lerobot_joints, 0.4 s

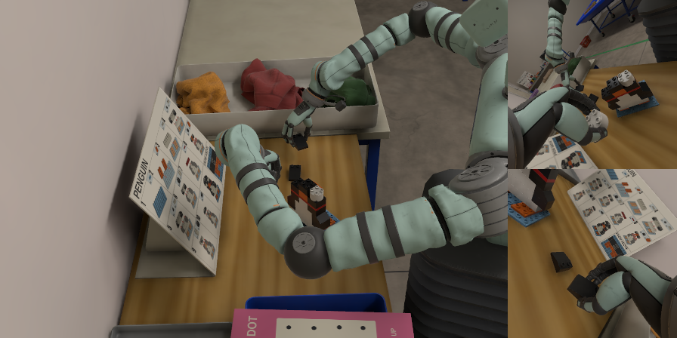R joints 67 66 -80 91 96 -35 4, 545 -233 63, 0 0 -100, 72 69 0, 26, tips 12 19 104, 20 57 106, 5 57 105. L joints 67 40 -47 82 125 -92 -23, 513 75 174, 0 0 -100, 12 99 0, 24, tips 12 -20 104, 20 -57 105, 5 -57 105. Torso joints 267. Base. Camera 118 1013 1083, 32 -69 -65, -93 -36 -7
{"right_j1.pos": 67.1, "right_j2.pos": 65.6, "right_j3.pos": -80.2, "right_j4.pos": 91.1, "right_j5.pos": 96.2, "right_j6.pos": -34.8, "right_j7.pos": 3.8, "right_grip.pos": 32, "right_thumb_x.pos": 11.9, "right_thumb_y.pos": 18.7, "right_thumb_z.pos": 104.3, "right_index_x.pos": 20.2, "right_index_y.pos": 57.1, "right_index_z.pos": 105.7, "right_middle_x.pos": 4.5, "right_middle_y.pos": 57.3, "right_middle_z.pos": 104.8, "left_j1.pos": 67.0, "left_j2.pos": 40.3, "left_j3.pos": -46.8, "left_j4.pos": 82.2, "left_j5.pos": 124.7, "left_j6.pos": -92.0, "left_j7.pos": -22.8, "left_grip.pos": 30, "left_thumb_x.pos": 12.5, "left_thumb_y.pos": -20.1, "left_thumb_z.pos": 104.1, "left_index_x.pos": 20.4, "left_index_y.pos": -56.7, "left_index_z.pos": 105.1, "left_middle_x.pos": 4.7, "left_middle_y.pos": -57.1, "left_middle_z.pos": 104.9, "t1.pos": 266.9, "forward.pos": 0.0, "left.pos": 0.0, "turn_left.pos": 0.0}

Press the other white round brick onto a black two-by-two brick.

{"right_j1.pos": 67.1, "right_j2.pos": 65.7, "right_j3.pos": -80.2, "right_j4.pos": 91.1, "right_j5.pos": 96.2, "right_j6.pos": -34.7, "right_j7.pos": 3.7, "right_grip.pos": 14, "right_thumb_x.pos": 14.5, "right_thumb_y.pos": 43.6, "right_thumb_z.pos": 96.4, "right_index_x.pos": 18.1, "right_index_y.pos": 44.3, "right_index_z.pos": 101.4, "right_middle_x.pos": 4.6, "right_middle_y.pos": 46.5, "right_middle_z.pos": 100.9, "left_j1.pos": 70.9, "left_j2.pos": 31.3, "left_j3.pos": -50.0, "left_j4.pos": 78.8, "left_j5.pos": 130.3, "left_j6.pos": -99.0, "left_j7.pos": -29.5, "left_grip.pos": 12, "left_thumb_x.pos": 14.7, "left_thumb_y.pos": -43.9, "left_thumb_z.pos": 96.1, "left_index_x.pos": 18.6, "left_index_y.pos": -45.0, "left_index_z.pos": 101.4, "left_middle_x.pos": 4.6, "left_middle_y.pos": -46.3, "left_middle_z.pos": 100.7, "t1.pos": 266.9, "forward.pos": 0.0, "left.pos": 0.0, "turn_left.pos": 0.0}
